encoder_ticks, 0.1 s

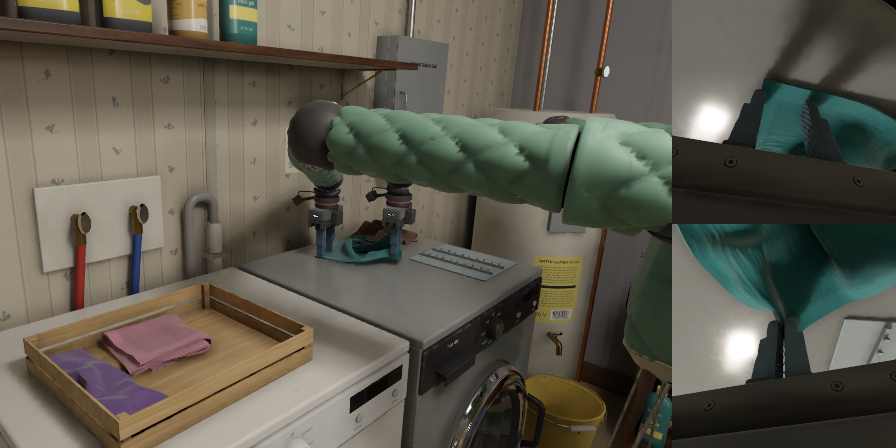R joints 91 38 -101 104 -93 80 -131, 762 -116 45, 0 0 -100, 30 -95 0, 4. L joints 94 13 -111 68 101 -73 66, 936 -29 22, 0 0 -100, 22 -98 0, 36. Torso joints 654. Base. Camera 35 944 449, 64 -72 -26, -74 -67 4
3082,2483,900,3235,995,2955,558,4,3122,2197,782,2827,3199,1222,2794,36,654,0,0,2048

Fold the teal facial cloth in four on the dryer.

3082,2483,900,3235,995,2955,557,5,3119,2196,782,2824,3198,1223,2794,36,654,0,0,2048
